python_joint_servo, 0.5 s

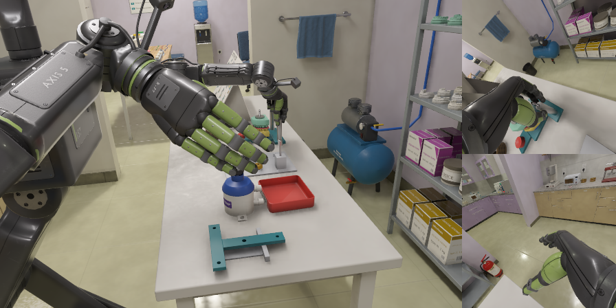R joints 92 80 -60 142 54 -106 141, 418 -345 328, 73 18 -66, 24 -97 0, 96, tips 15 -12 123, 21 106 124, 4 106 125, -13 107 122, -28 104 102. L joints 77 36 -75 63 37 -86 81, 652 372 90, 2 6 -100, -57 -82 -6, 15, tips 15 -29 125, 24 -59 126, 6 -59 126, -10 -40 66, -21 -39 59. Torso joints 436. Base. Camera 355 -784 497, 9 91 -41, 99 -13 -6
right.servo_j([1.601, 1.389, -1.056, 2.485, 0.949, -1.848, 2.455])
right.gripper.move(0.096)
right.move_thumb(0.015, -0.012, 0.123)
right.move_index(0.021, 0.106, 0.124)
right.move_middle(0.004, 0.106, 0.125)
right.move_ring(-0.013, 0.107, 0.122)
right.move_little(-0.028, 0.104, 0.102)
left.servo_j([1.341, 0.630, -1.314, 1.097, 0.650, -1.494, 1.417])
left.gripper.move(0.015)
left.move_thumb(0.015, -0.029, 0.125)
left.move_index(0.024, -0.059, 0.126)
left.move_middle(0.006, -0.059, 0.126)
left.move_ring(-0.010, -0.040, 0.066)
left.move_little(-0.021, -0.039, 0.059)
torso.move(0.436)
base.move(0.000, 0.000, 0.000)

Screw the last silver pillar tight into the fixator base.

left.servo_j([1.341, 0.631, -1.314, 1.098, 0.650, -1.494, 1.417])
left.gripper.move(0.000)
left.move_thumb(0.016, -0.041, 0.121)
left.move_index(0.022, -0.051, 0.123)
left.move_middle(0.006, -0.050, 0.123)
left.move_ring(-0.010, -0.040, 0.063)
left.move_little(-0.021, -0.039, 0.056)
